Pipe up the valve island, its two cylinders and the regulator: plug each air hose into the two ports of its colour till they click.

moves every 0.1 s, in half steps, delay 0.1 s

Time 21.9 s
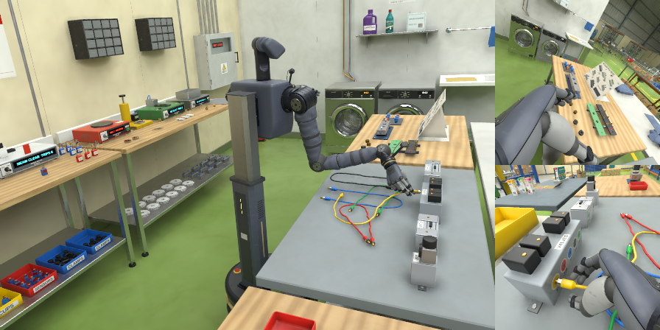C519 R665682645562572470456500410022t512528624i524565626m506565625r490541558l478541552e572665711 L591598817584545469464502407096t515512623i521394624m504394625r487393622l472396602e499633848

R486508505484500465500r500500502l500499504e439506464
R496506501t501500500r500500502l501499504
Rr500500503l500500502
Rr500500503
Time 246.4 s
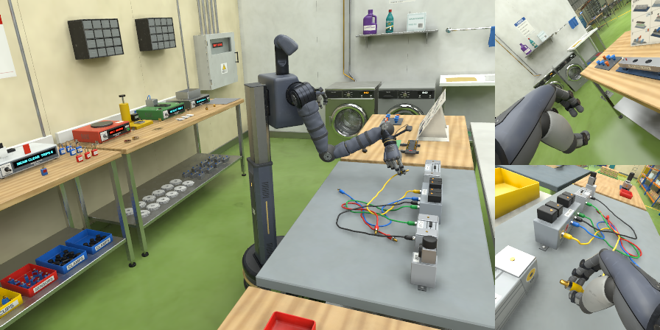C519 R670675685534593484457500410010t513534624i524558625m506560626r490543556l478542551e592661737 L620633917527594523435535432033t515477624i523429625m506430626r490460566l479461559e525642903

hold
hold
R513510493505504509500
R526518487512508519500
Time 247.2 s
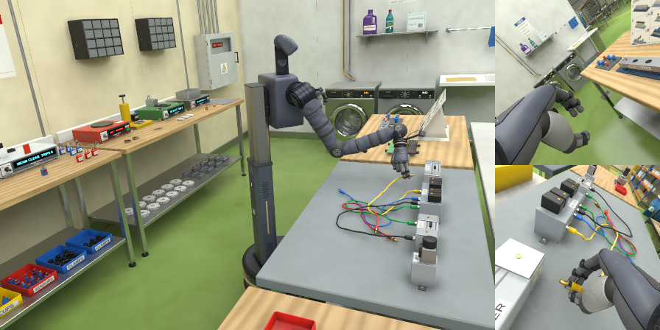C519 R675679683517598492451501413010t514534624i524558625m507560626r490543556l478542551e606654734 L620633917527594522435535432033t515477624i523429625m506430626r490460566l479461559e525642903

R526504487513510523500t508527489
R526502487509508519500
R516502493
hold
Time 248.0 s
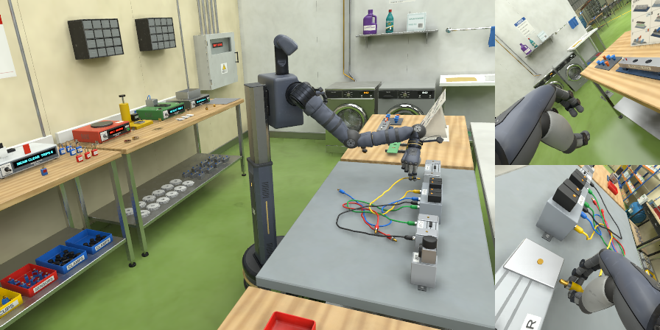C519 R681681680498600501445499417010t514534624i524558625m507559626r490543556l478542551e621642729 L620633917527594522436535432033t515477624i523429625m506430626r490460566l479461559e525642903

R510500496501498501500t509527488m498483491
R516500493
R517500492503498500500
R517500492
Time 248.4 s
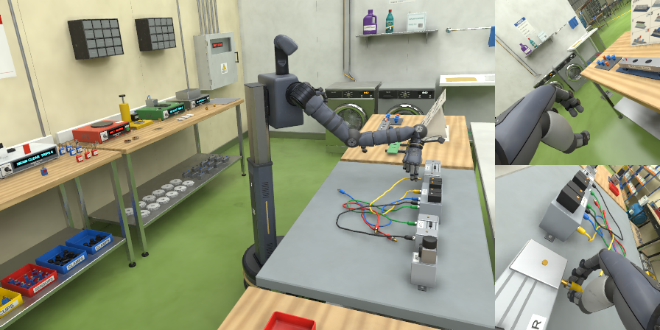C519 R683681679497600501446500416010t516533624i524558625m509559625r490543556l478542551e622641728 L620633917527594522436535432033t515477624i523429625m506430626r490460566l479461559e525642903

R519498494500500500500
R520498495
R523498492
R524498494 L501500499
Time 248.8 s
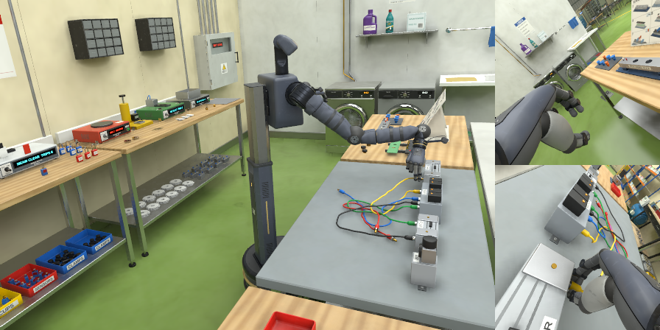C519 R686681678497600502446500416010t516534624i524558625m509559625r490543556l478542551e625637726 L619633918527594522436535432033t515477624i523429625m506430626r490460566l479461559e525642903

R521498496
R520498498t504526489i497486494m496486493
hold
L506502500
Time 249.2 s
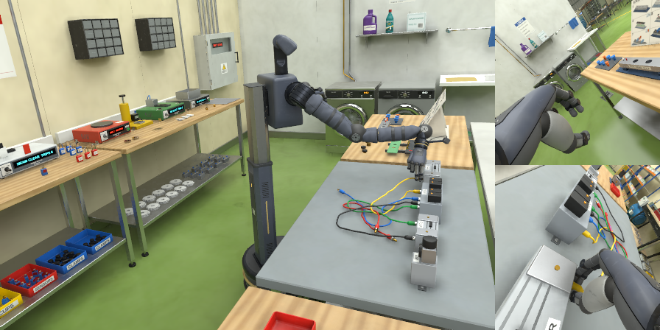C519 R687681678496600502446500416009t513534623i524558625m508560626r490543556l478542551e627635725 L619633917528593522436535432033t515477624i523429625m506430626r490460566l479461559e525642903

Rt506520493i498489496m500488495
R507498502t503506498i499496499m501495498
R501500504499500496500t502499500i500501500m501500500
R494502508491500481500t501497500i500502500m501501500
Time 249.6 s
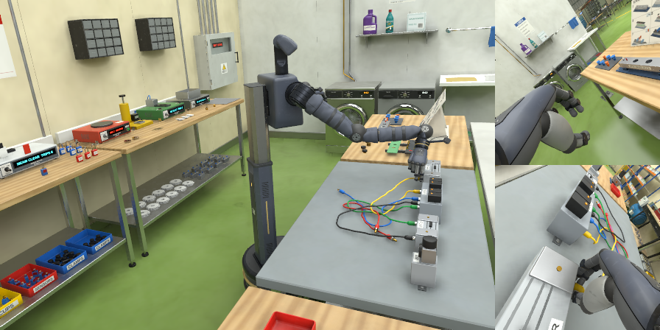C519 R687681678497600502446500416010t510535623i523559626m506561626r490543556l478542551e627635726 L619633918527593522436535432033t515477624i523429625m506430626r490460566l479461559e524642903

R485502511480498464500t501496500i500502499m500502499
R477504513469498449500t500495500i500502499m500502499 L500500500
R473504515464498441500t502496501i500503500m500502499r500499502l501498502e384590534 L500500500
R473504515461498438500t503498501i500503500m500501499r500498506l500499503e373580504
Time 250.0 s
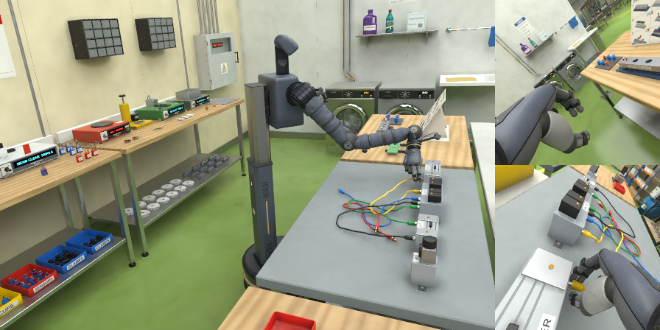C519 R686681679520597488447501415018t511531623i524563625m506565626r490543556l478542551e614648732 L620633917527594523436535432033t515477624i523429625m506430626r490460566l479461559e524642903

R476506512461498435500t503499501r500499504l501498506e372564469
R480510511463498436500r500499503e380544445
R481512509463498436500i500499500r500500502l500500503e399526438
R480512511461498438500m500499500l500500502e417514457
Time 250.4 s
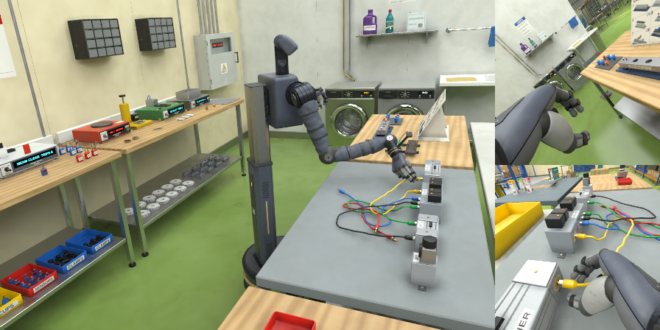C519 R682681680561571464448501414023t514528624i524566625m506566625r490541561l479539557e588662727 L620633918527594522436535432033t515477624i523429625m506430626r490460566l479461559e525642903

R478512512464498441500r500500502l500500502e440508480
R487506509479500462500r500500502
R496502504493500484500r500500502
R499500499500500497500r500500502
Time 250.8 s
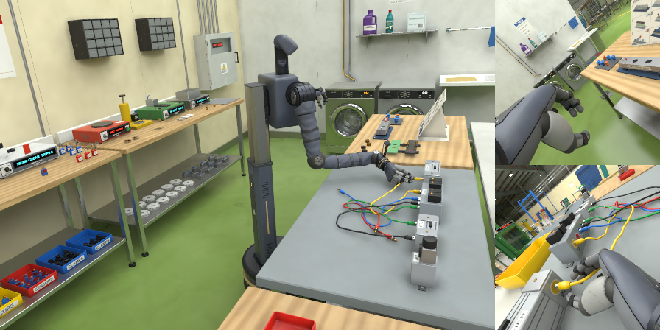C519 R679682682582532452450499414022t514528624i524565626m506565625r490541564l478539559e575664722 L620633917527594522436535432033t515477624i523429625m506430626r490460566l479461559e525642903

hold
Rr500499501
hold
Rm500501500
Rt501511500i497490500m498485497
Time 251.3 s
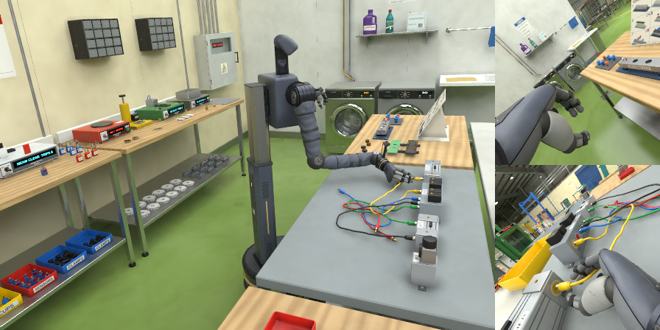C519 R679682682582531452450500414022t514528624i524565626m506565625r490540566l478539559e574664721 L620633917527594522435535432033t515477624i523429625m506430626r490460566l479461559e525642903

hold
Rt501509500
hold
R503500503 L499500501
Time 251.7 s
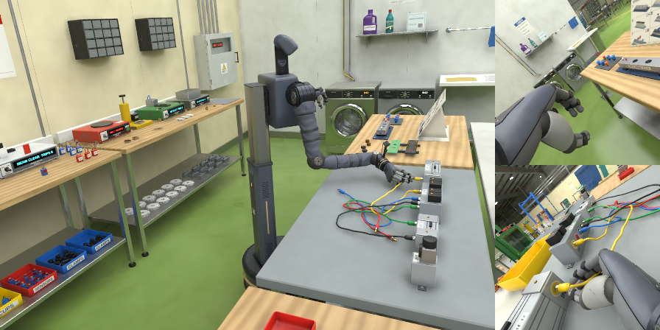C519 R679682682582531452449500414002t516538624i521556626m504554624r490540566l478539559e574664721 L620633917527594522435535432033t515477624i523429625m506430626r490460566l479461559e525642903

hold
hold
hold
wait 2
R510498496
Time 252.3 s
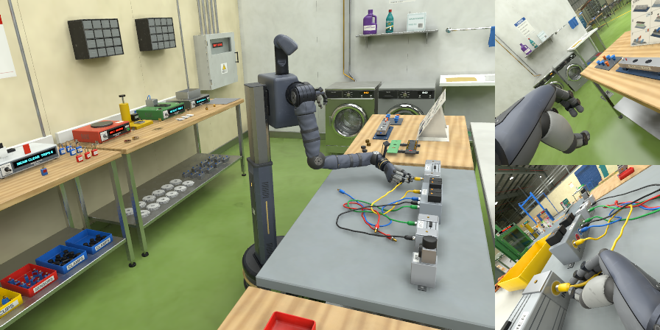C519 R679682682582531452449500414001t516539624i521556626m504553624r490540566l478539559e574664721 L620633917527594522435535432033t515477624i523429625m506430626r490460566l479461559e524642903

R519496491
R529496487
R536496483
R543496482t501503499i500497498
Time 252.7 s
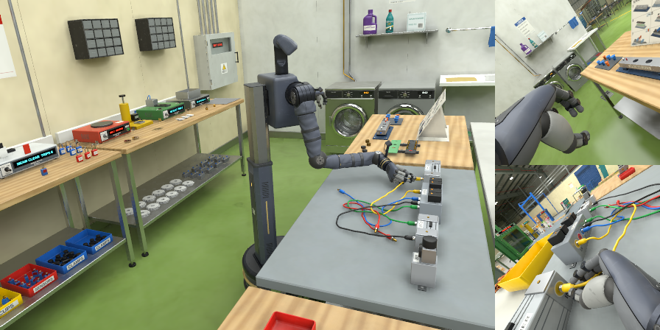C519 R681681680582531452449500414002t514537625i521557626m504551622r490540566l478539559e577664721 L619633918527594522436535432033t515477624i523429625m506430626r490460566l479461559e524642903

R547498480t502506499i500495498m500498499
R543496482t503510498i500491497m500498500
Rt503515496i499489496m501498501
R504490504t504519494m501496500
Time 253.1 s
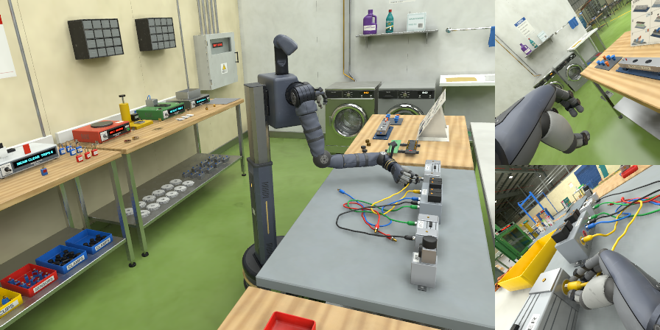C519 R687682677582532452449500414006t514534626i522559626m504552623r490540566l478539559e582663721 L620633917527594523435535432033t515477624i523429625m506430626r490460566l479461559e524642903

R483490514
R470494517
R461494520
R465494516499502499500t500504499m500495494
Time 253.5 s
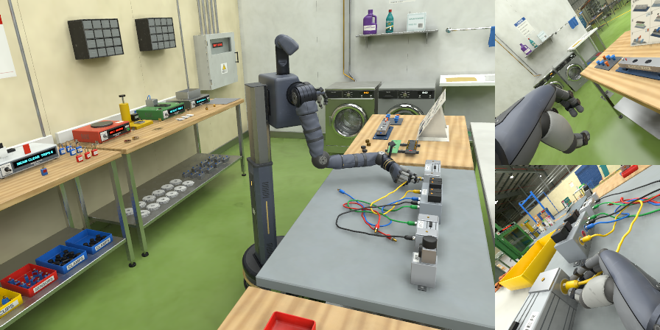C519 R684682680582531452450500414004t515538625i522562627m505552625r490540566l478539559e579663721 L620633917527594523435535432033t515477624i523429625m506430626r490460566l479461559e524642903

Rt500505498m499498494
Rm499499496 L499500501
Rt499501499m500500499
R494500503t499500500i499491497m500501502
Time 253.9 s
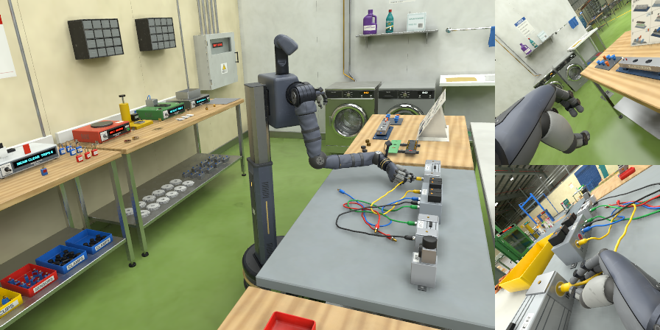C519 R681681681582531452449500414000t515540624i521556625m504549620r490540566l478539559e577664722 L620633917527594523435535432033t515477624i523429625m506430626r490460566l479461559e524642903

R494498503501500501500t500492501i502505501m502513506
R499496501508500514500t500487501i503510501m503519506
R501494499513502529500i503511500m504521505r500501501
R503488497520500542500t500495500i502507500m504515502r500500501e528496501
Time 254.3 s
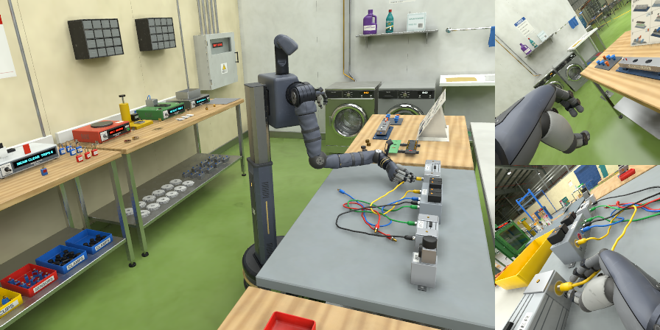C519 R681681681579538453449499414016t515531625i523563626m506563626r490540566l478539559e577664722 L620633918527594522436535432033t515477624i523429625m506430626r490460566l479461559e525642903

R501486499522498547500i500501500m500501500e534494498
R493478501510496537500i499498500m498495499e519494494
R477472502496490525500m498493499
R449464495489480532500m499496499
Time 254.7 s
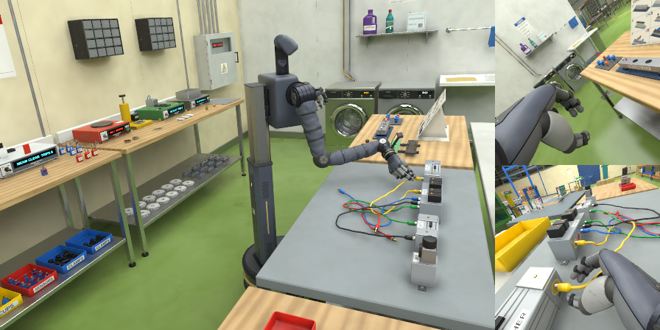C519 R680678681565564459452494413022t515529625i524565625m507567626r490540567l478539559e582663722 L620633917527594523435535432033t515477624i523429625m506430626r490460566l479461559e525642903

R424456483484470545500 L497500500
R413462472487464550500e423490427
R413474466491462552500e421480418
R419482458494460552500e424468415
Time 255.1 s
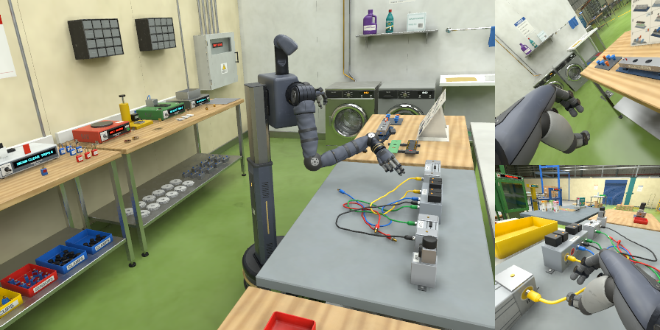C519 R663671677551580466478474406021t515529625i524565625m506565625r490540567l478539559e569663711 L620634918527594522435535432033t515477624i523429625m506430626r490460566l479461559e525642903

R425486449497458549500e422456414
R430492437497456547500e420444414
R433496428496456542500e415432418
R433498423496456534500
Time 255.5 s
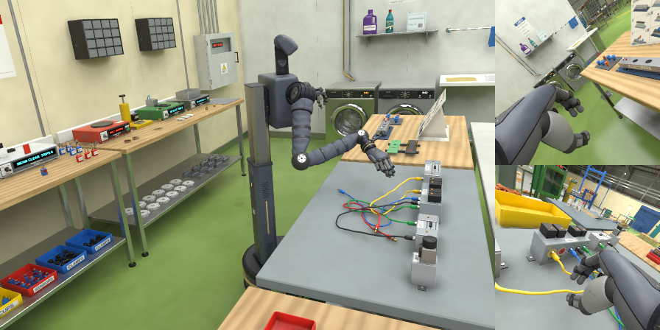C519 R646669666528593476519470406021t515529625i524565625m506565625r490540567l478539559e551653692 L620634918527594522435535432033t515477624i523429625m506430626r490460566l479461559e525642903

R430502425495456527500
R420506432492458521500 L500500500
R413508445491462517500e390428499
R405508460488462514500e391452536
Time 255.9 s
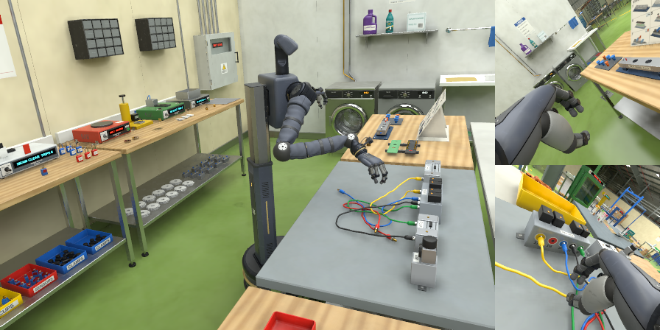C519 R629670650517596479553473420021t515529625i523565625m506565625r490540567l478539559e530637681 L620633917527594522435535432033t515477624i523429625m506430626r490460566l479461559e525642903

R400512472485462511500e395466563
R397516489485462511500e400464572
R398518505487462512500e409444561
R409520514488462514500e427442551
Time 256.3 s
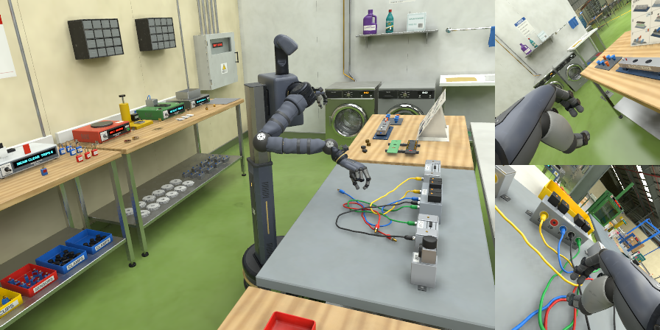C519 R608673646514596474576473441021t515529625i523565625m506565625r490540567l478539559e507627692 L620633917527594522436535432033t515477624i523429625m506430626r490460566l479461559e525642903

R419524516491462517500e447470558
R436530513494466517500e467496555
R456532508497472514500e486502532
R477526505500480511500e495500510
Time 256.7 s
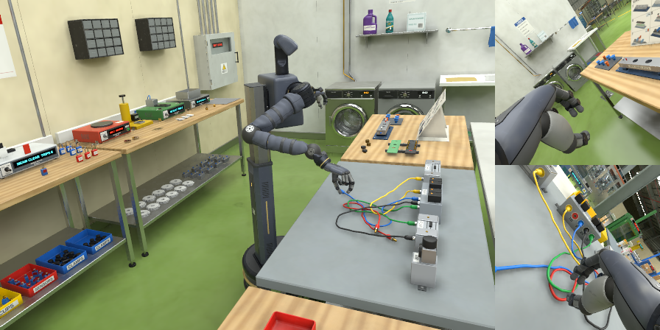C519 R591678649511595471591479464021t515529625i523565625m506565625r490540567l478539559e495619704 L620633917527594522436535432033t515477624i523429625m506430626r490460566l479461559e525642903

R491516503
hold
hold
hold
R500508489514498506500e512498475
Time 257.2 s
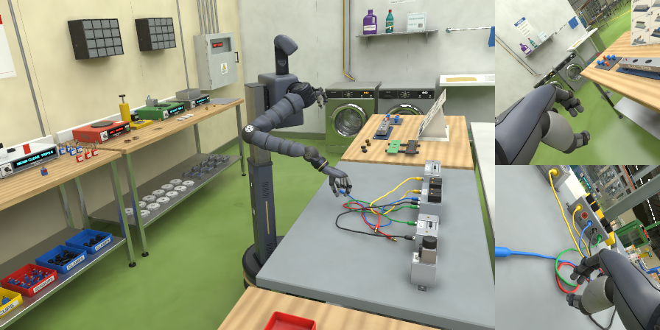C519 R589681649509596472594483470021t515529625i523565625m506565625r490540567l478539559e494620706 L620633917527594522435535432033t515477624i523429625m506430626r490460566l479461559e525642903

R502518479529498511500e523494448
R502526476536498513500e532498443
R502530479535496511500e535514456
R503526489522498506500e528526480
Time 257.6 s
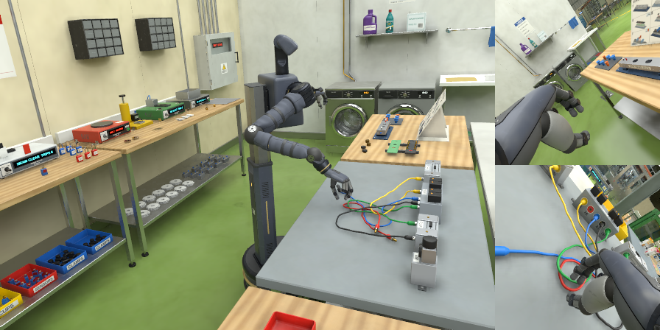C519 R589684647503599489595494469021t515529625i523565625m506565625r490540567l478539559e499619697 L620633917527594522435535432033t515477624i523429625m506430626r490460566l479461559e525642903

R501522499508500503500e517528501
R499518501501500501500e510526510
R499516501e508524512
R500510500e505516509
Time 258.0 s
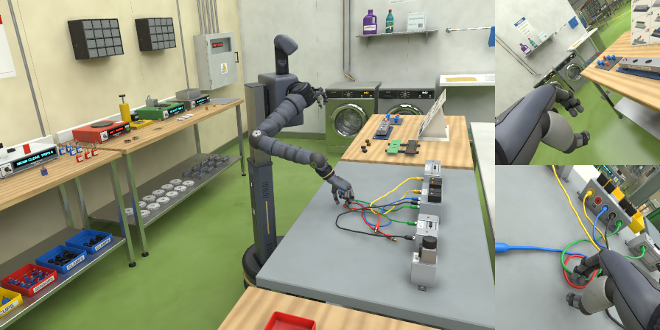C519 R589689646500600500595500470021t515529625i523565625m506565625r490540567l478539559e503625696 L620633918527594522436535432033t515477624i523429625m506430626r490460566l479461559e525642903

hold
hold
R500502500
Rt500505500i500496500m500495500
Rt500506500i500495500
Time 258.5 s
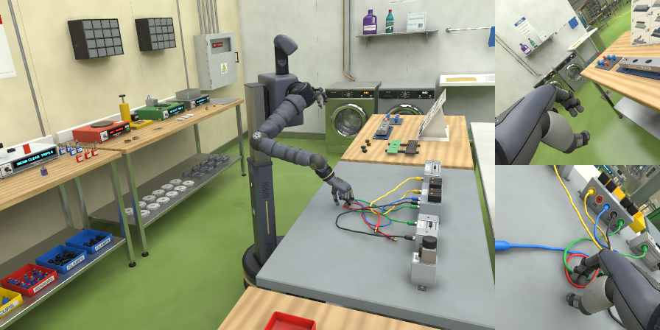C519 R589691646500600500595500470020t515529625i524564625m506565625r490540567l478539559e504627697 L620633918527594522436535432033t515477624i523429625m506430626r490460566l479461559e525642903

Ri500495500m500494500
Rt500506500i500495500m500494500
Rt500506500i500494500m500494500
Rt500506500i500494500m500493499
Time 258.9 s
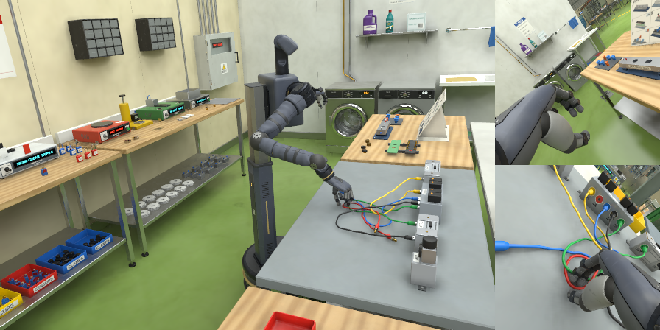C519 R589691646500600500595500470010t515535625i524559626m506559626r490540567l478539559e504627697 L620633917527594522435535432033t515477624i523429625m506430626r490460566l479461559e525642903

Rt500506500i500494500m500493499
Rt500508499i500493499m500493499
Rt500509499i500492499m500493499
R497504500t500505498i499496499m499496498
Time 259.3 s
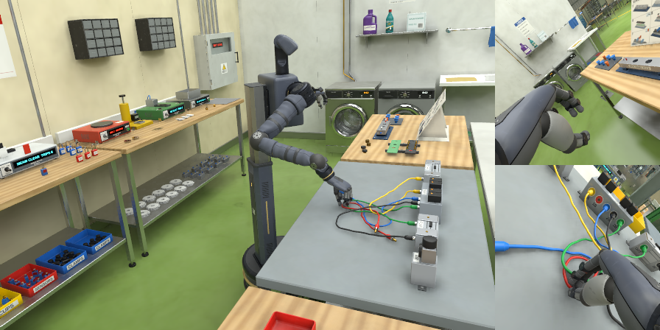C519 R590690646500600500595500470001t515538626i524554626m507555627r490540567l478539559e504627697 L620633918527594522436535432033t515477624i523429625m506430626r490460566l479461559e525642903

Rt501516494i497492497m499491495r500500498l500500499
Rt502527489i496487495m498485492r500500497l500500497
Rt504535484i495483492m498482490r500500497l501500497
Ri495483493r500500497
